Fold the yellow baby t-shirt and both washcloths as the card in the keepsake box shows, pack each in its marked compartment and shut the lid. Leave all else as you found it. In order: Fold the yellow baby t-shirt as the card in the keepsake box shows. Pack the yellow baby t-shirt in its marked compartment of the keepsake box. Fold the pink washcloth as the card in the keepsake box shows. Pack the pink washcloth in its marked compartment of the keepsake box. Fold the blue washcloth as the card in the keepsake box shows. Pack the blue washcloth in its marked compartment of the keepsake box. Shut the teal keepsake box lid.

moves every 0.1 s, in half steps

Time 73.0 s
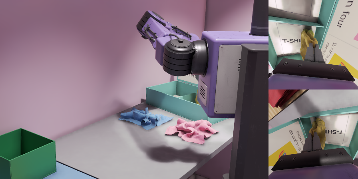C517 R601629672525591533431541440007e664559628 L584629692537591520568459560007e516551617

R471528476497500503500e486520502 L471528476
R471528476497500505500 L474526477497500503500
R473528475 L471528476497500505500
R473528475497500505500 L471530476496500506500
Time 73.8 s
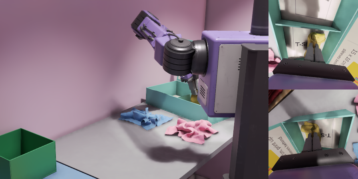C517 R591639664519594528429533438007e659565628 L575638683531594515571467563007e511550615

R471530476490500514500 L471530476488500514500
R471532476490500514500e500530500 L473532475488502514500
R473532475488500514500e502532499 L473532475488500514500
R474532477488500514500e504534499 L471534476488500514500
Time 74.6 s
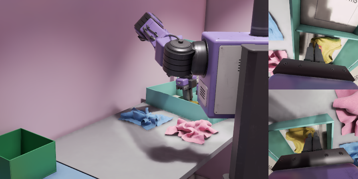C517 R582649656504599515425513435007e659574628 L566649676515599502574488566007e514553617

hold
hold
R499502498499500503500
hold
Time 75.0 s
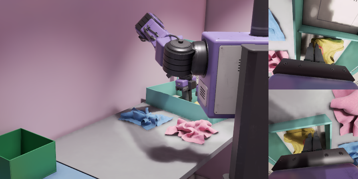C517 R581651655501599512425509435007e660575628 L565651675513599500574491566007e515553617

hold
R500500500
hold
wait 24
R499502496 L497502497497500503500
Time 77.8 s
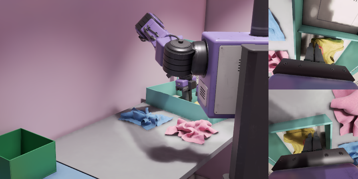C517 R581651655500599512425508435007e660576628 L565651675513599500575491566007e515553617

R496504495499498503500 L494504496495502504500
R496506493497498503500 L494506494496502506500
R494506494495498504500 L494506494496502506500
hold
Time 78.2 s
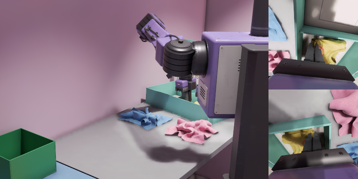C517 R581652655499599511425507434007e660576628 L564652674510599497575494566007e516553617

L497502499
hold
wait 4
L499500498
R500500500501500502515 L499500498500500500515
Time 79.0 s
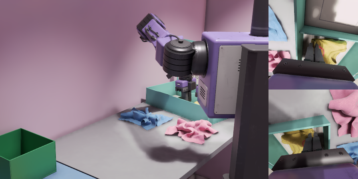C517 R580652654499599510425506434012e660577628 L564652674509600496575495565009e516554617

hold
R500500500500500500500 L500500500
hold
hold
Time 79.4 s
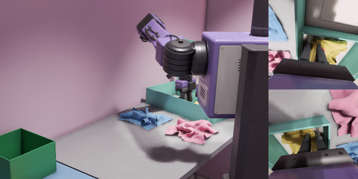C517 R580652654498599510425505434022e660577628 L564652674509600496575495566022e516554617

hold
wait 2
R499488498499502503500 L499488498
R497474497e508494499 L497474497499498503500
R497454497499502504500 L494454496e487476492
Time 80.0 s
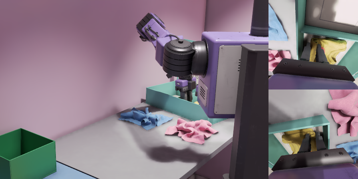C517 R580650654498600510425505434022e660576628 L563651673509600496575496566022e516552617

R496440495499500503500 L494440496e484470488
R499434496 L497432497e483468487
R496430495498500501507 L497430497498500501507e489462485
R496430495 L495432497
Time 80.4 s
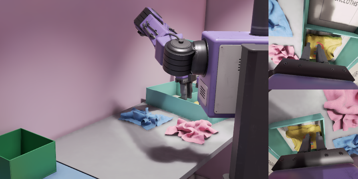C517 R580640654496600509425503434029e662572628 L563640673508600496575496566030e514547615

R495432491498500501508 L492432496498500501508
R495432485499500503500 L487432498499500503500
R496434480497500503509e510468499 L480432498497500503509
R498434473 L472434498
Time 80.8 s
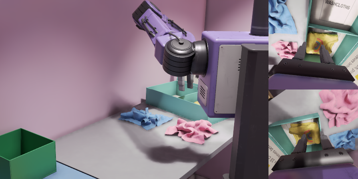C517 R579630652496600508425502434046e663565628 L561630672508600495575497566047e512541612

R497438472497500503504 L468438500497500503503
R498448473 L471448501
R496462476 L477462501
R499476484 L485478500
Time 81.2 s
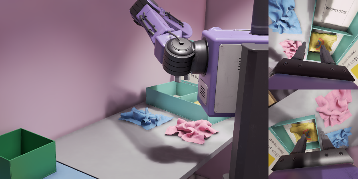C517 R578620647494600507425500434050e664559628 L556620672506600494575499566050e510536610

hold
hold
R500500500
hold
hold
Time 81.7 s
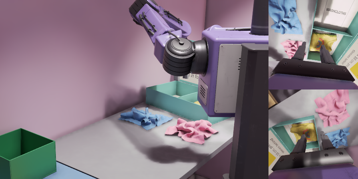C517 R578618646494600507425500434050e664558627 L555619672506600494575500566050e509536609

R496502482497498499497e500506500 L489500480501496502500
R492504461497496499500e492502501 L478502459501490502495
R485508433497492497500e485498500 L463506432501482504500
R481510414496490495494e479494500 L453510412504474505492
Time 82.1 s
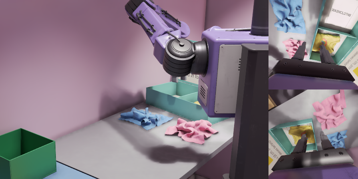C517 R577619639495600505426500432041e664559628 L552619666505600495570500571050e505534606

R478518404494488496500e477498501 L451518400504472505500
R479524402494486496497e471502501 L452524396502470506500e442472437
R479530404494486496500e466506500 L459530398502470506493e447478441
R480534406494486496496e458510501 L462534401502470506493
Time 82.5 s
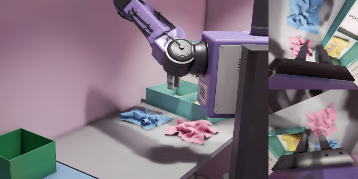C517 R574623623498600503432500427034e659558628 L544623649502600498557500582035e496528595

R479538408494486496500e460510500 L466536402502470506500
R477540409494486496500e456516500 L469540403502470506500
R476546407497486497500e449520498 L474544401501468504500
R474550406497486499495e446526496 L481550401501466502496
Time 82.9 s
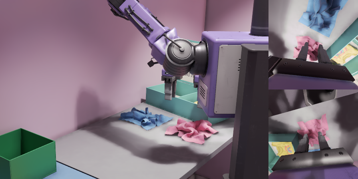C517 R571629610500600500437500422034e652561627 L539629634500600500544500590035e490526587

R474560407498486501500e448534496 L489560401500466500500
R477568415498484501500e448540494 L493570406498468501500
R482578432500486500500 L497578419498472501500
R488584449500490500500e461552490 L496584436498478501500
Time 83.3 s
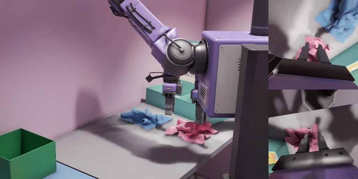C517 R566642594500600500445500417029e643567626 L538642617500600500524500597031e491524586

R494578468500494500500e477550493 L499576456e527518546
R496562482e490544495 L500564473
R499538492e497528497 L500538487
R501520496e495512497 L500520494
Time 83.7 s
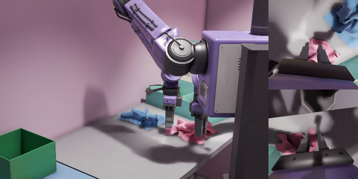C517 R566652591500600499446500416029e639574625 L538652613500600499521501598031e494527593

hold
hold
hold
hold
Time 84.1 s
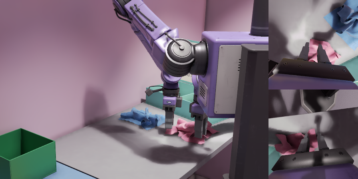C517 R566652591500600500446500416029e639574625 L538652613500600499521501598031e494528593

R500504500 L503504501
R498510501 L503510501
R496518501 L504518501500498500500
R497524503501500502500 L506524500
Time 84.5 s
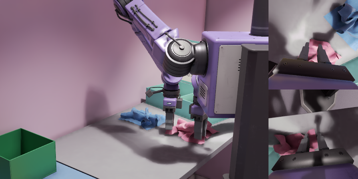C517 R565654591500600500446500416029e639575625 L538654613500600499520501598031e495529595

R497528503 L506528500502498499500
R497528503 L507528502
R496522501 L507524502
R496516501e497514497 L504518501
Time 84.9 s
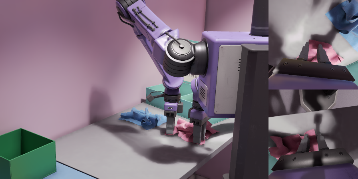C517 R565658592500600500446500416029e638577624 L539658613500600500520500598031e497532599

R498510501e499510498
Re502508499
L500502500500500500497
L500500500500500500509
